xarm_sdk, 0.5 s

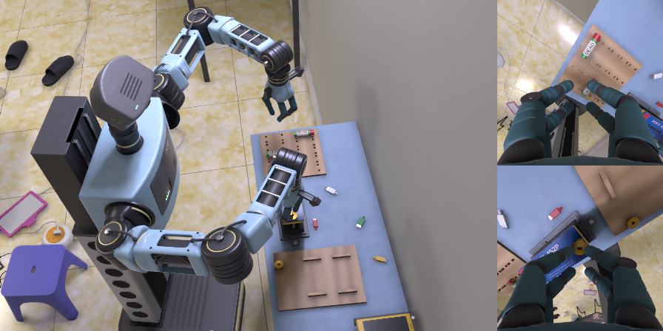R 426 2 111, -7 3 -100, -44 -90 0, 13, tips 18 -15 131, 19 14 131, -19 15 131, -19 -15 131. L 386 324 151, 0 -1 -100, 70 -71 1, 17, tips 19 17 131, 19 -17 131, -19 -17 130, -19 17 131. Base. Camera 531 -813 1411, -14 59 -80, 99 11 -9
right.set_servo_cartesian([426.4, 2.2, 111.1, 179.9, 4.7, -26.4])
right.set_gripper_position(99)
right.move_thumb(18.3, -14.9, 130.8)
right.move_index(18.6, 14.2, 131.1)
right.move_middle(-18.6, 14.6, 131.3)
right.move_ring(-18.6, -14.6, 131.3)
left.set_servo_cartesian([385.6, 323.7, 150.9, 179.6, 0.2, 44.4])
left.set_gripper_position(133)
left.move_thumb(18.5, 16.9, 130.9)
left.move_index(18.6, -16.8, 130.7)
left.move_middle(-18.6, -17.1, 130.4)
left.move_ring(-18.6, 17.0, 130.5)
base.move(0.0, 0.0, 0.0)

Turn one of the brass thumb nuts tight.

right.set_servo_cartesian([430.2, -18.3, 111.2, 180.1, 4.9, 50.1])
right.set_gripper_position(101)
right.move_thumb(18.3, -15.4, 131.6)
right.move_index(18.6, 14.9, 131.5)
right.move_middle(-18.6, 13.8, 131.0)
right.move_ring(-18.6, -14.0, 131.0)
left.set_servo_cartesian([385.6, 323.7, 150.8, 179.7, 0.2, 44.4])
left.set_gripper_position(132)
left.move_thumb(18.5, 16.9, 130.8)
left.move_index(18.6, -17.4, 130.7)
left.move_middle(-18.6, -16.9, 130.3)
left.move_ring(-18.6, 16.3, 130.4)
base.move(-0.1, 0.1, 0.0)
